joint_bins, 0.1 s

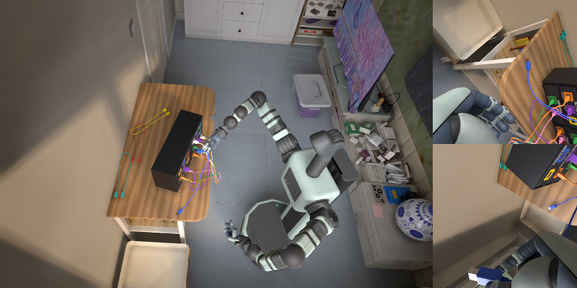R joints 140 71 72 116 41 -3 101, 548 -216 500, 72 63 29, 39 -1 -92, 3, tips 12 28 105, 13 49 106, 6 37 53, -8 36 47. L joints 121 25 2 115 -49 -1 59, 467 62 187, 3 -100 8, -50 5 87, 24, tips 12 -21 104, 18 -58 106, 3 -57 105, -10 -58 102. Torso joints 713. Base. Camera 734 483 1658, -19 -52 -83, -96 27 5

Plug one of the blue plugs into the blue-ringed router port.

128 128 128 128 128 128 128 0 128 128 128 128 128 128 128 128 128 128 128 128 128 128 128 128 128 128 128 74 128 128 128 128 128 128 128 128 128 128 128 128 128 128 128 128
